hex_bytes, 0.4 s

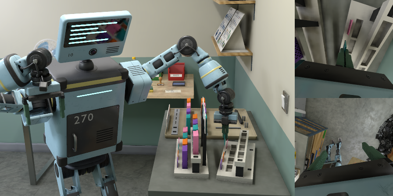R -370 423 1224, -1 100 0, -85 -1 -53, 110. L 369 717 1719, 1 100 1, 96 0 -29, 2. Base. Camera 833, -1 28 96, 100 3 0

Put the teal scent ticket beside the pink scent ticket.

80080080080080080000077D81C98B80C7FD80CFFF800800800
